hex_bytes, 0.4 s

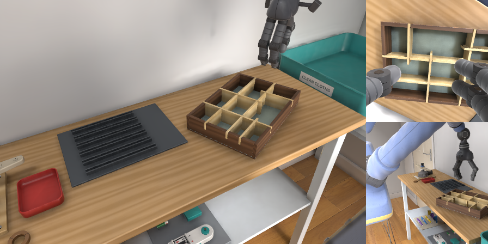R 256 343 761, 3 100 5, -60 5 -80, 70, tips 0 -47 176, 15 46 178, -15 46 178. Base. Camera 1425, -2 61 79, 100 4 0

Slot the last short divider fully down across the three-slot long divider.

done
